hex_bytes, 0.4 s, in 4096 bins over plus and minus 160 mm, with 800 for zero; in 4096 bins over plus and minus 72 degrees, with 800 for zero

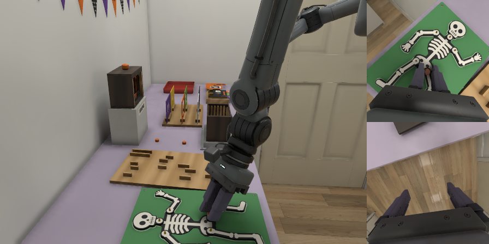R 345 419 1094, -1 100 -1, 19 1 98, 94. L 58 408 478, -41 88 -23, -49 0 87, 22. Base. Camera 441, 0 37 93, 100 1 0

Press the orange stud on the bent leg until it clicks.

800800800800800800000873803788800800800FFF800800800
